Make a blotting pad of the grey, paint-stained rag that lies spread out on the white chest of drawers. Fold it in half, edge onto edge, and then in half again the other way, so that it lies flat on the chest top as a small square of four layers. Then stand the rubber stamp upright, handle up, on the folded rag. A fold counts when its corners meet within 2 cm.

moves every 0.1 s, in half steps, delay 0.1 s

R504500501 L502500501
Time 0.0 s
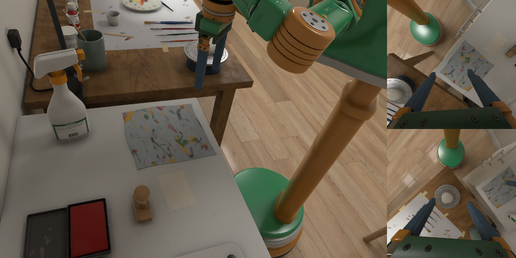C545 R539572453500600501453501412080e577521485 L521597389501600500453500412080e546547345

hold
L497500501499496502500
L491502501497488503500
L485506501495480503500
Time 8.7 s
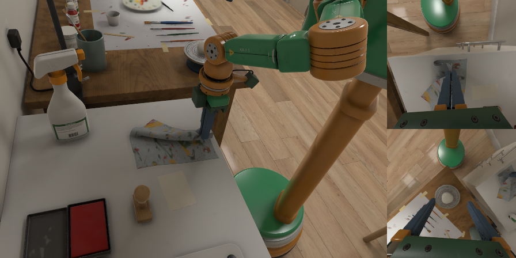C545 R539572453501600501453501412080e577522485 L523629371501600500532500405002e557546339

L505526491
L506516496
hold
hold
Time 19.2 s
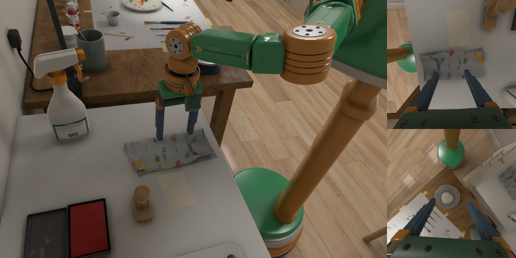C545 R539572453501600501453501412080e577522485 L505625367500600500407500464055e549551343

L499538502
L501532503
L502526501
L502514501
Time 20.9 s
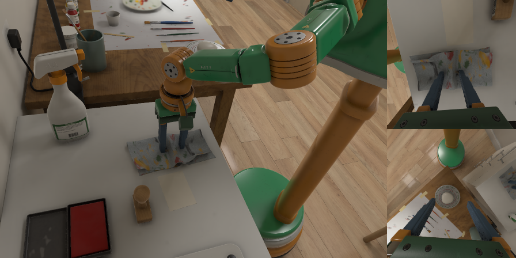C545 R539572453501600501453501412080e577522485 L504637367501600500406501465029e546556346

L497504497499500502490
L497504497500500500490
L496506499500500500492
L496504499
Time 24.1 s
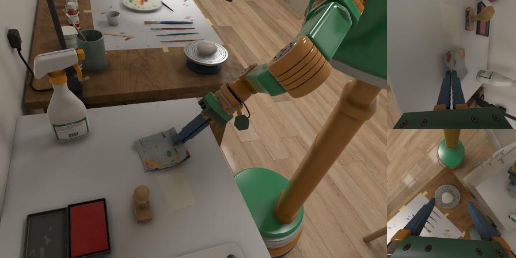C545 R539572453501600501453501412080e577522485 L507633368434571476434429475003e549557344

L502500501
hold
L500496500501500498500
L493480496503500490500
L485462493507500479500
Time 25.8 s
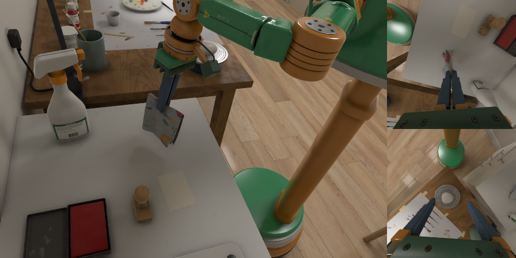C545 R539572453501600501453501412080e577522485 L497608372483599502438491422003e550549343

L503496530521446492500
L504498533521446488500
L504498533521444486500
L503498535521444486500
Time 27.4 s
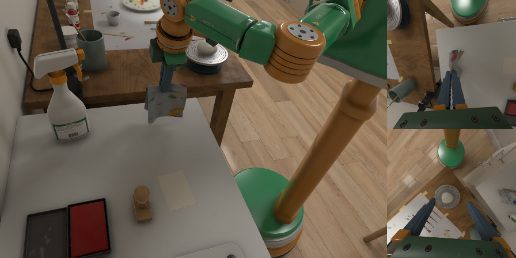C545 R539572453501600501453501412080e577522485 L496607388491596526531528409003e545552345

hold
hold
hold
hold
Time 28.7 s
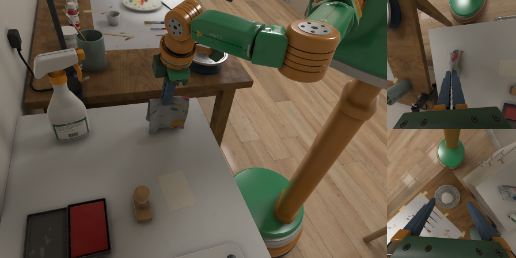C545 R539572453501600501453501412080e577522485 L499613382491596525532526409003e549550343

L513526475475498492500
L507528485479498493500
L504518495489500496500
hold
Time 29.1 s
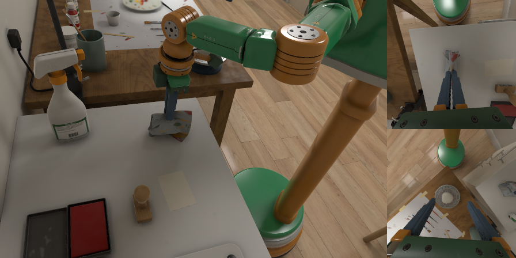C545 R539572453501600501453501412080e577522485 L501619376497600508533508406003e546553345

hold
hold
L507490492511500504500
L511480480523500507500
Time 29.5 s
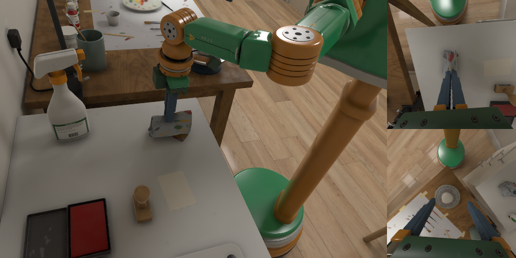C545 R539572453501600501453501412080e577522485 L501620376497600507533508406003e546553345

L516482470527502509500
L516488463527500509500
L516496459519500506500
L514504458510500503500
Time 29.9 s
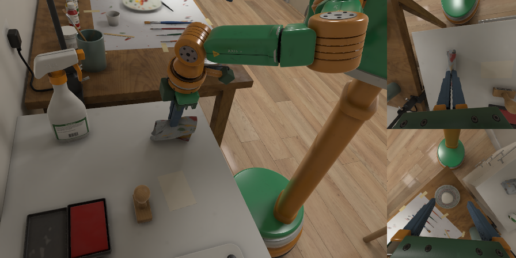C545 R539572453501600501453501412080e577522485 L503617369491596526531528409003e555544340

L514508463504500501500
L514510469
L511506480
hold
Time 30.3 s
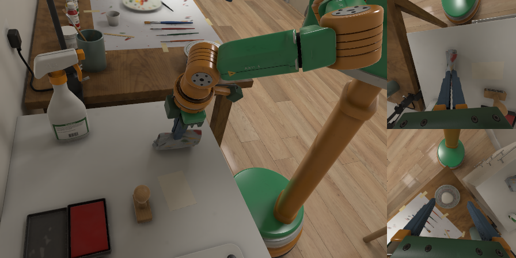C545 R539572453501600501453501412080e577522485 L506619361489595529531531410003e559541339

hold
hold
hold
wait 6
L509504492513500504500
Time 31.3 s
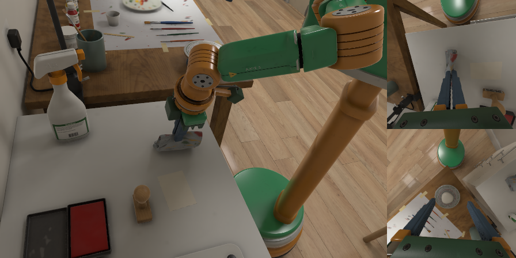C545 R539572453501600501453501412080e577522485 L506619361490595529531531410003e560541339

L512510483525500508500
L509514478527498509500
L507516484521498507500
L504522495
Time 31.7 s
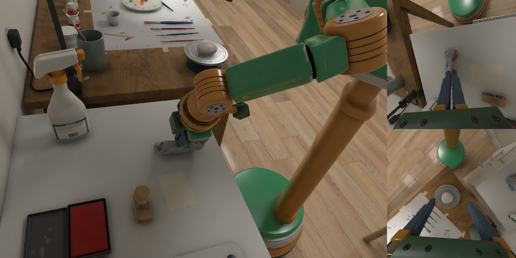C545 R539572453501600501453501412080e577522485 L507621358485590542530545416003e562542338

L501528503498500499500
L501530503
L506528496
L508522490504500501500
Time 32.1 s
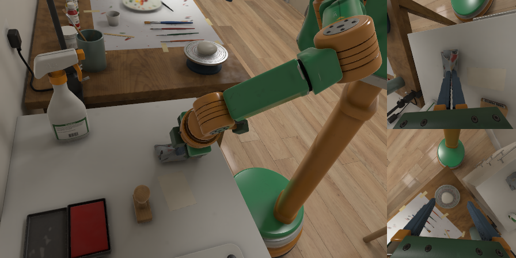C545 R539572453501600501453501412080e577522485 L507627357484588545530547417003e560545338

L508518488506500502500
L504510493
L503502499501500503500
hold
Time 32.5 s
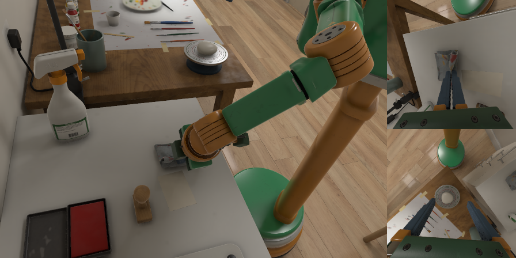C545 R539572453501600501453501412080e577522485 L508631355484587547529550418003e558548339

L504498501500500500500
hold
hold
L504490495500500500518
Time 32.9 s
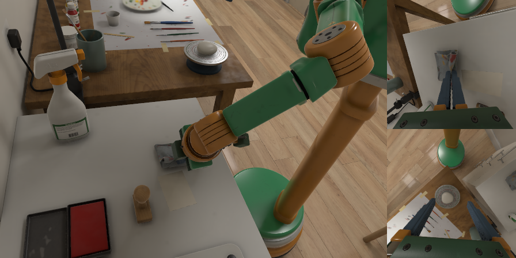C545 R539572453501600501453501412080e577522485 L508631355483587547529550418003e558548338

L506480489498500499523
L508468482492500498500
L510462482485500495512
L508460488472500489500
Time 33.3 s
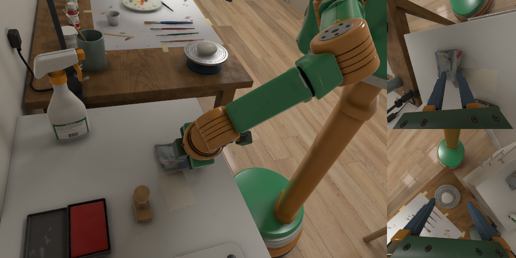C545 R539572453501600501453501412080e577522485 L509627352484588545529548417026e560546338

L504462495462500488506
L501468498463500490500
L500476500473500491500
L501488503487500496500
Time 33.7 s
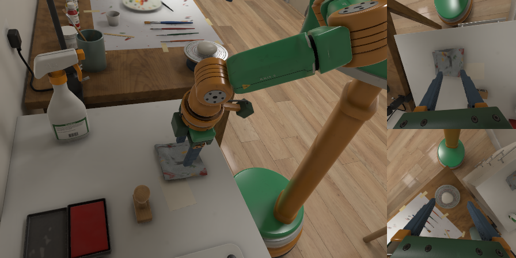C545 R539572453501600501453501412080e577522485 L510619350492597523532524408044e561539339

hold
L502498501500500500500
hold
hold
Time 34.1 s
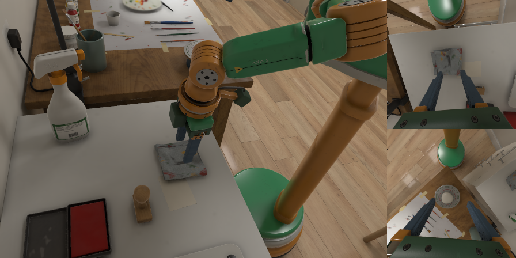C545 R539572453501600501453501412080e577522485 L510618351495598517532517407044e561538339

L516512503507500504487
L528526503516500507468
L539534502523500507500
L544538502525502508482
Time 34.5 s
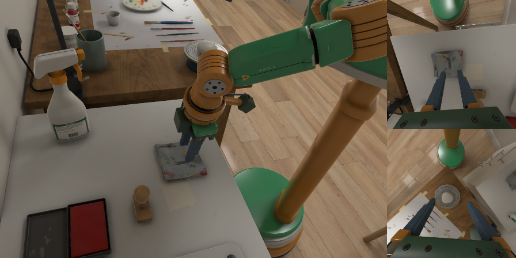C545 R539572453501600501453501412080e577522485 L512620351492597522532524408018e563538338

L539540502521500507500
L530538504517500506500
L520534502
L510530501
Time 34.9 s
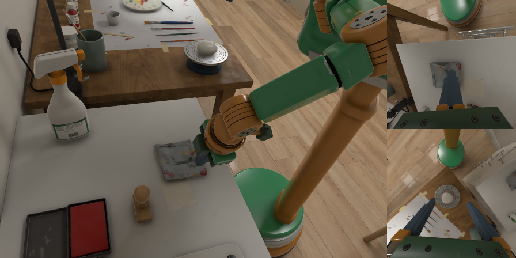C545 R539572453501600501453501412080e577522485 L520629351486592537530540413000e567541337

L504522501
L502516501500500500500
L501508503
L499502508
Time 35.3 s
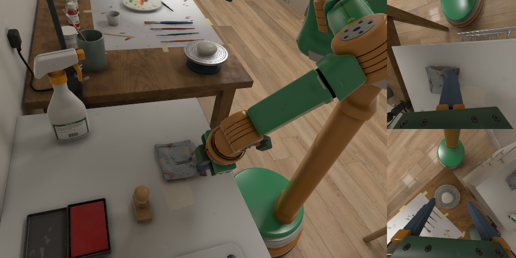C545 R539572453501600501453501412080e577522485 L520634351486591538530541414000e566544337

L499500510496500499500
L499500510490500497500
L499504508481500494500
L499506508473500491512
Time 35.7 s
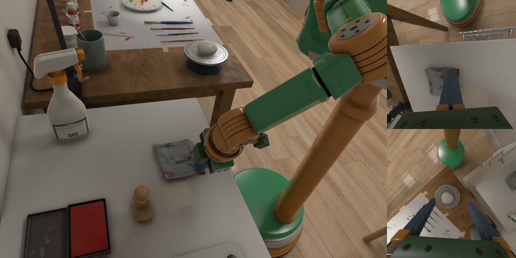C545 R539572453501600501453501412080e577522485 L520635353487593536530538413000e565543337

L499504510468500489500
L496504511468500489524
L494506513475500494500
L494506511484500497513
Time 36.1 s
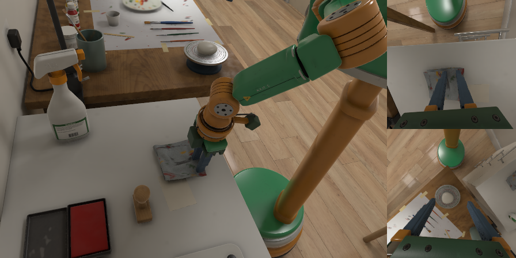C545 R539572454501600501453501412080e577522485 L520635355495599515532515407025e559540339

L496504513490500499500
L496504513494500498513
L497502516496500499500
L497502516498500499511
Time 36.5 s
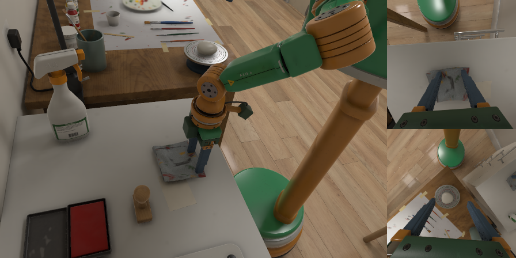C545 R539572453501600501453501412080e577522485 L518636358498600505532506406051e556542340

L498502514
L498502512500500500503
L499502510498500499500
L500500506
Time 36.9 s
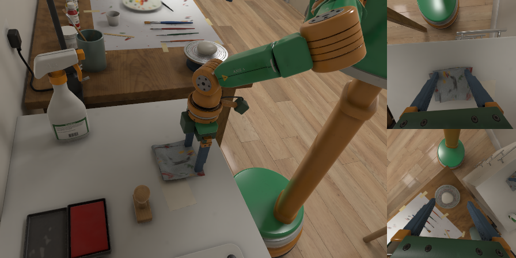C545 R539572453501600501453501412080e577522485 L517636361499600504533504406065e554544341

L501480504
L501456498500500500497
L487442481498498499500
L471438465496498499500
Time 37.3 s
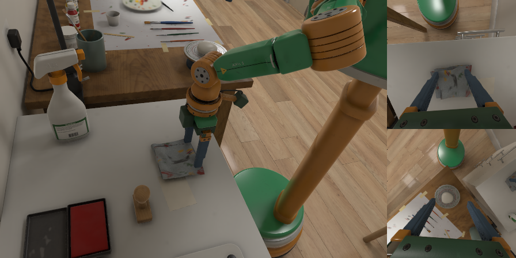C545 R539572453501600501453501412080e577522485 L516631361499600502532503405062e555542340

L469448460
L475462469498500499500
L487480481
hold
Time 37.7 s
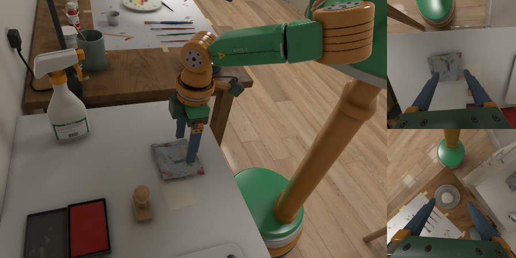C545 R539572453501600501453501412080e577522485 L510621354500600501533501406062e556541340

L502498501
hold
L501496498499500502495
L496484488499496504500
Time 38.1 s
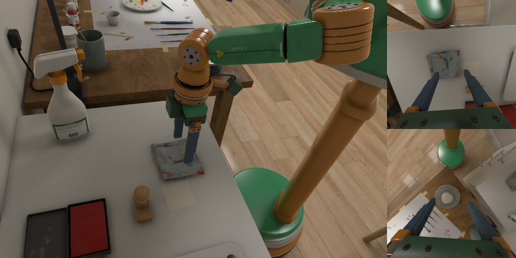C545 R539572453501600501453501412080e577522485 L509620353500600500533500406062e556541340

L486468472496490505503
L469458448492474512500
L456458429489460520500
L449466418489462520500
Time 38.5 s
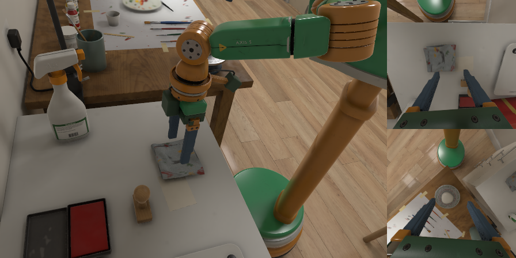C545 R539572453501600501453501412080e577522485 L505614346495600497542499409060e557539340

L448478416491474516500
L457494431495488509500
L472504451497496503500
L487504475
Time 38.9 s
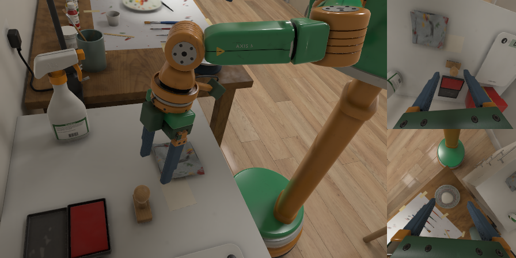C545 R539572453501600501453501412080e577522485 L495609330486599490559500419060e554543341

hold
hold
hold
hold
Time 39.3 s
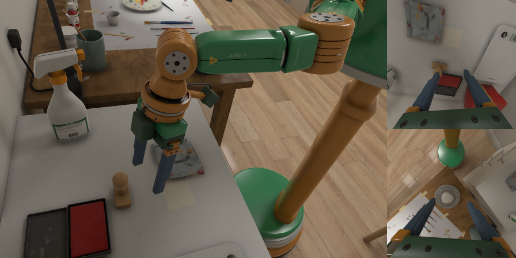C545 R539572453501600501453501412080e577522485 L493610326486598489559500420060e552545342

L491500510499504504500
L477500520498508506500
L463500528496512507500
L455500534495514509500
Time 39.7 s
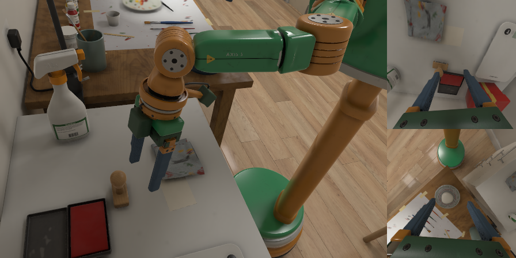C545 R539572453501600501453501412080e577522485 L490610328484598489557500418060e551547342

L463500530495512509500
L474500521496508507500
L488498511
hold
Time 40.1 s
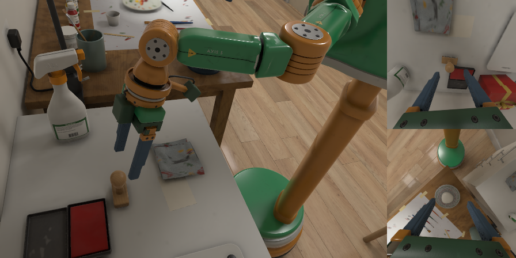C545 R539572453501600501453501412080e577522485 L482610334478597487550500413060e547552345

hold
L504500501
hold
hold
L498518499500500500496
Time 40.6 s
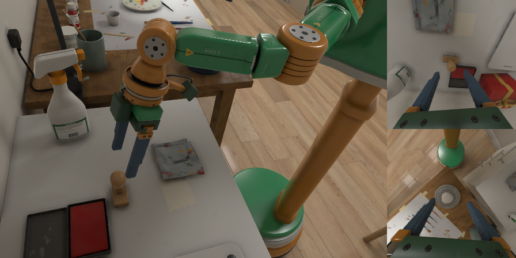C545 R539572453501600501453501412080e577522485 L481610334477597487550500413060e546552345

L494540498500500500490
L492550498
L490550497499500502496
L490544497
